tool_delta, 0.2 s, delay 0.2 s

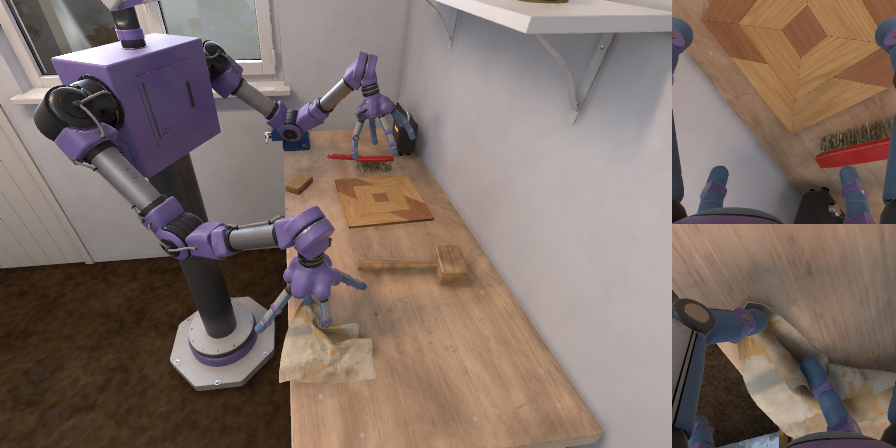R -50 736 563, 0 100 0, 46 0 -89, 54, tips 0 -36 179, 145 0 159, 0 38 179, -144 0 160. L 177 565 1162, 29 93 -22, -94 23 -26, 195, tips 0 110 179, 110 0 179, 0 -110 179, -110 0 179. Camera 754, 1 63 78, 100 -1 0

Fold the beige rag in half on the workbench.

R494491505500500533507t500493502i502500499m499501501r497500497 L500500500i500500500m500500500r500500500
